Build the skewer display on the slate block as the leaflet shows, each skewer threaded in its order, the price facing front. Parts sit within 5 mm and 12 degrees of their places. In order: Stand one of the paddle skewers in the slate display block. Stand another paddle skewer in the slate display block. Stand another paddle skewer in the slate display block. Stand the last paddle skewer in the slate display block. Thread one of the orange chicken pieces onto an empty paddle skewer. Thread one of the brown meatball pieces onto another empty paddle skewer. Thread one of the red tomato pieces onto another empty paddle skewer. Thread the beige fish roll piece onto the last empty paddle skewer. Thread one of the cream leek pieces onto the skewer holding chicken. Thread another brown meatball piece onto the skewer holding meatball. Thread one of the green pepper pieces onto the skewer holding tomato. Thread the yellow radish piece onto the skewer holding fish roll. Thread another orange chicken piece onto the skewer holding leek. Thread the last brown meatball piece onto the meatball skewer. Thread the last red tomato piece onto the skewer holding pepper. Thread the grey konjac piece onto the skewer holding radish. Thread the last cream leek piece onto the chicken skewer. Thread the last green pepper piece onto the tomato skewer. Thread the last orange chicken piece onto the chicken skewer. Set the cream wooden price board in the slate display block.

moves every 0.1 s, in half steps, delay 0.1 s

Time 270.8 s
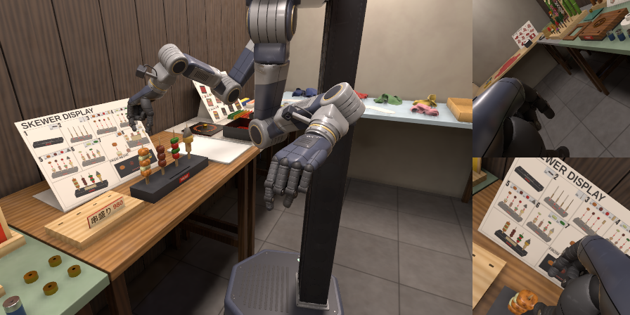C523 R422562467494599485409501542023t515520624i515573626m507544574r490541566l479539560e488543524 L516568364476594476566534566026t515481624i515425626m506456574r490459566l479461559e521562454

hold
hold
R503498503500498500500 B500500499
B497502493
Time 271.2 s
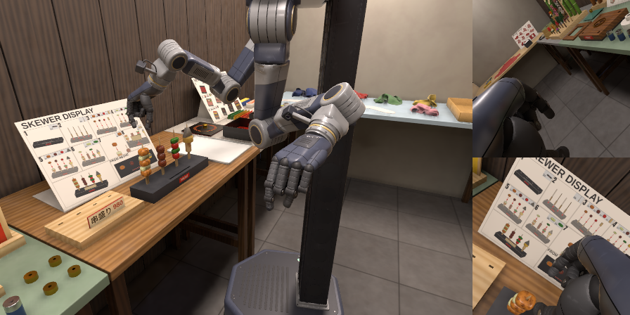C523 R422561467495599486409501542023t515520624i515573626m507544574r490541566l479539560e487543524 L516568364476594476566534566026t515481624i515425626m506456574r490459566l479461559e521562454

B492507481
B486512467
R506498497 B482516455
B478520445
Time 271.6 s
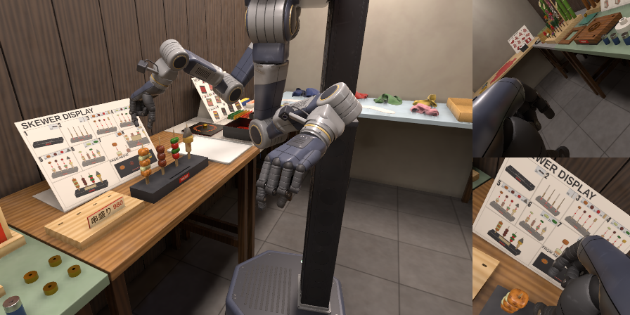C523 R424561472494599486412501548023t515520624i515573626m507544574r490541566l479539560e496543524 L510568363474594477571534561026t515481624i515425626m506456574r490459566l479461559e522562451

B474523437
B472525430
B471527426
B471527426
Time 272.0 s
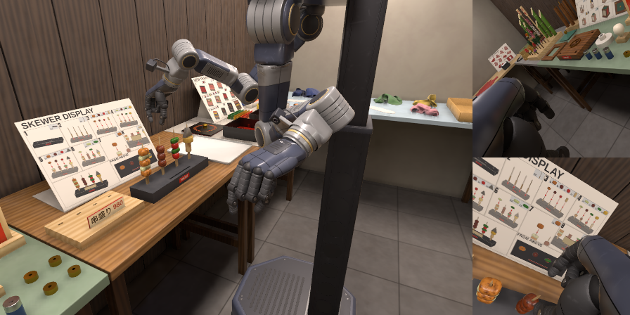C523 R433560484491599487424501564023t515520624i515573626m507544574r490541566l479539560e514543521 L496568360470594483582535546026t515481624i515425626m506456574r490459566l479461559e525562444

B471526428
B473525432
B476522439
B480518449
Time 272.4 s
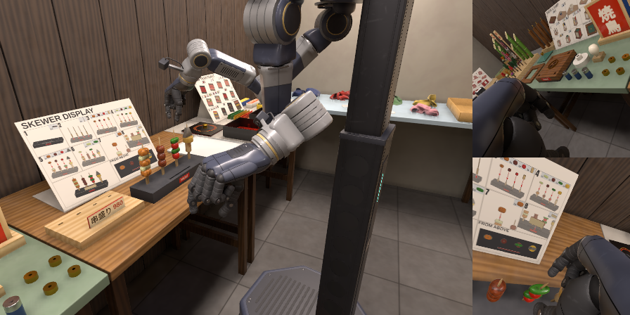C523 R444560494489599489437501578023t515520624i515573626m507544574r490541566l479539560e528543516 L482568360467594489589534530026t515481624i515425626m506456574r490459566l479461559e526562438

B484514460
B489510472
B494505486
hold
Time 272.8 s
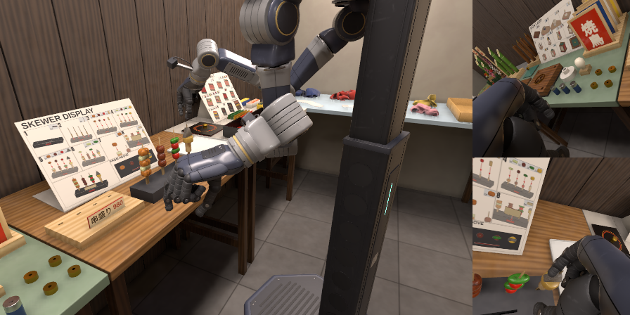C523 R452560499487599491448501585023t515520624i515573626m507544574r490541566l479539560e538543510 L472568361466594494592534518026t515481624i515425626m506456574r490459566l479461559e526562433

hold
hold
hold
hold
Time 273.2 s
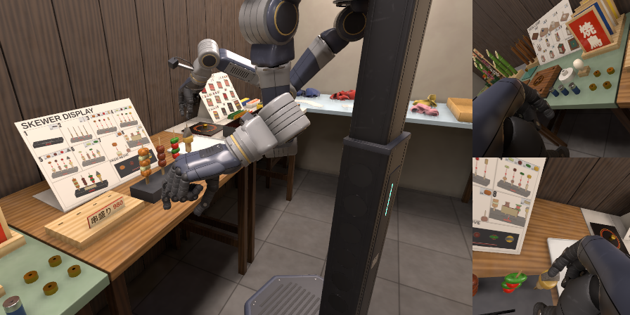C523 R452561500488599491448501586023t515520624i515573626m507544574r490541566l479539560e538543510 L472568362466594493592534517026t515481624i515425626m506456574r490459566l479461559e526562433

hold
Lt500504501i501495501m500500505
Lt500514502i502487501m499497522
Lt500522500i505477500m498475543
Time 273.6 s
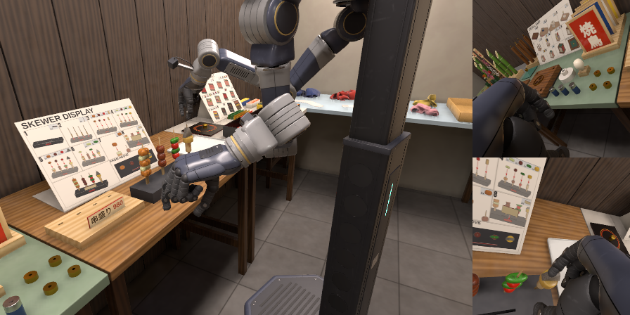C523 R452560499488599491448501585023t515520624i515573626m507544574r490541566l479539560e538543510 L472568361466594493592534517030t515484625i516422626m506457578r490459566l479461559e526562433

Lt500523498i506478499m500443543
Lt500518497i506487498m501442525
Li504492498m502469506
Lm501487500
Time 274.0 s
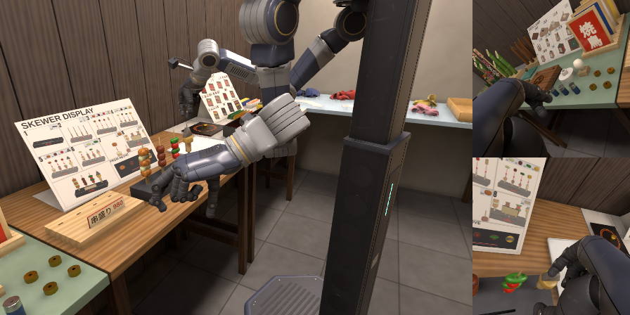C523 R452561499488599491448501586023t515520624i515573626m507544574r490541566l479539560e538543510 L472568362466594493592534517096t515510623i523398625m506401626r490459566l479461559e526562433

hold
hold
hold
R515502507 L496502510500502500500t500495501i500508501m500504499
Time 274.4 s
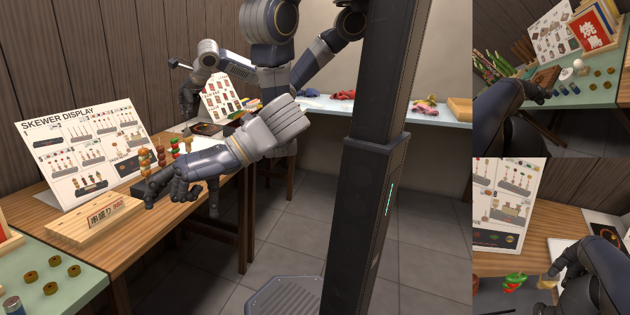C523 R452561499488599491448501586023t515520624i515573626m507544574r490541566l479539560e538543510 L472568362466594493592534517096t515513623i524394624m506394626r490459566l479461559e526562433

R531504514503502500500 L484504521500504497500t500488501i500515501m500512499
R555508525 L469510534499508496500t500484501i500514500
R576512532504504501500 L453516546499514493500t500487500i500511500m500513500
R593518541506506500500 L441522557499516490500t500487500i500512500m500513500
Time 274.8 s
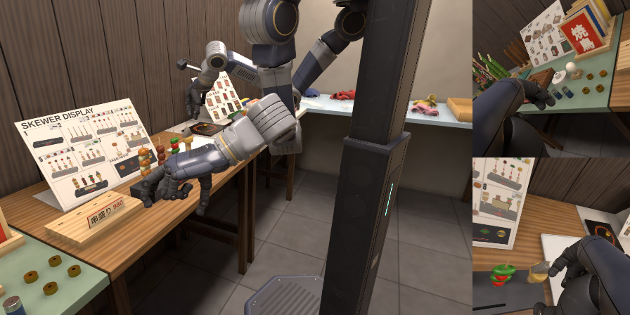C523 R463563504487599493450499586023t515520624i515573626m507544574r490541566l479539560e547549512 L464571369469595495594531511073t515497624i524411625m506407625r490459566l479461559e532561435

R597518542507506499500 L436524563499516490500t500487500i500513500m500512500
R599518543508504500500 L431526564499518490500t500487500i500512500m500512500
R600518545508504500500 L431526564499518490500t500489500i500512500m500512500
R600518542507506499500 L431526564499518490500t500491500i500511500m500512500
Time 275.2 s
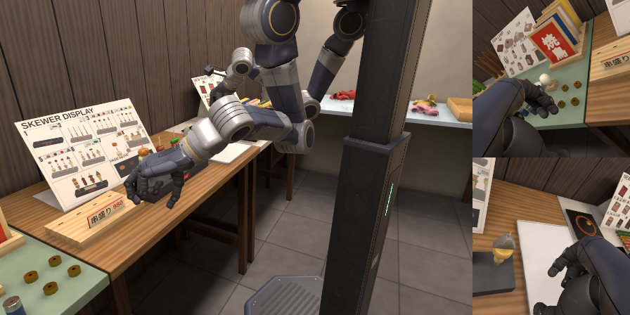C523 R484567514486599499453494588023t515520624i515573626m507544574r490541566l479539560e567559511 L450577383477597498597523498041t515482624i524427625m506424625r490459566l479461559e536560432

R599518543507506499500 L430524566499518490500t500491500i500505500m500511500
R599518543507504499500 L430524566499518490500t500496500i500504500m500504500
R600518542507504499500 L431524564499518490500t500497500m500503500
R600518542508506500500 L431526564499518490500t501500500i500501500m500501500
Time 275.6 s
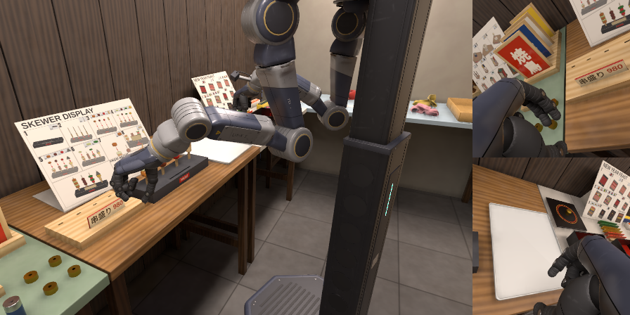C523 R505570524487599504456491589023t515520624i515573626m507544574r490541566l479539560e591564498 L434583397485599499598514485026t515474624i524434625m506433625r490459566l479461559e530563425

R600520542508506500500 L431526564500518492500t501495499i500503499m500503499r500500499l500500499
R600522542508506500500 L430526563500518492500t500499500i500501500m501500500r500501500l500500501
R599522543508506500500 L429524564499518490500t500495499i500503500m500502500r500500499l500500499
R599522543507506499500 L431524564499518490500t499500500i500499500m500500501r500500501l500500501
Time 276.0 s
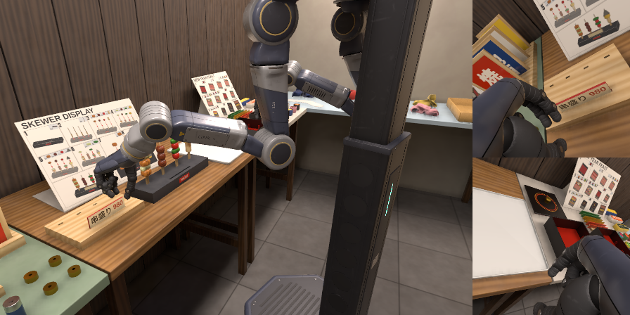C523 R527575533487599510460485590023t515520624i515573626m507544574r490541566l479539560e611558475 L419589412493600500596506471021t515472624i524436625m507435625r490460565l479461559e516564422

R600520542507506499500 L436524563500518492500
R600518539508506500500 L449526550499514493500i500498500
R600514539507506501500 L464528535499508496500
R603508536507504501500 L481528518501504499500
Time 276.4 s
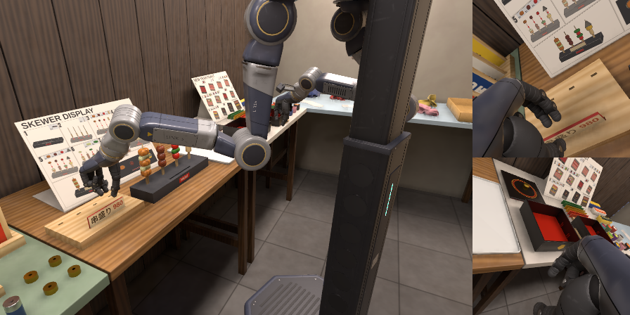C523 R548579543488598516464481591023t515520624i515573626m507544574r490541566l479539560e623545459 L407595423500600500592500461022t515471624i524435625m506435625r490460566l479461560e504563421

R606504534508504500500 L496524504
R607498532508506500500 L504514499
R607492529507506499500
R607488527507506499500
